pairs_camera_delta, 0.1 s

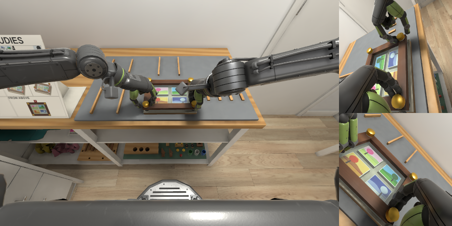R 98 -39 503, 1 59 80, -20 -79 58, 30, tips 15 24 125, 23 69 126, 6 69 126, -10 40 65, -21 39 59. L -95 -38 504, -1 59 80, -90 34 -26, 29, tips 15 -25 125, 24 -69 125, 7 -69 125, -10 -41 64, -21 -39 58. Base. Head 0 54. Camera 457, 0 -59 -81

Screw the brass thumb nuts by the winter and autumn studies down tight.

R: position x=+1 y=-1 z=+1 rotation rx=+0.0 ry=-11.0 rz=-14.3 grip=-1 thumb thumb_x=+0 thumb_y=+0 thumb_z=+0 index index_x=+0 index_y=+0 index_z=+0 middle middle_x=+0 middle_y=+0 middle_z=+0 ring ring_x=+0 ring_y=+0 ring_z=+0 little little_x=+0 little_y=+0 little_z=+1 | L: position x=+1 y=+0 z=+0 rotation rx=+0.0 ry=-10.6 rz=-14.6 thumb thumb_x=+0 thumb_y=+0 thumb_z=+0 index index_x=+0 index_y=+0 index_z=+0 middle middle_x=+0 middle_y=-1 middle_z=+0 ring ring_x=+0 ring_y=+0 ring_z=+1 little little_x=+0 little_y=+0 little_z=+1 | base forward=+0 left=+0 turn_left=+0.0 | head pan=+0.1 tilt=+0.0
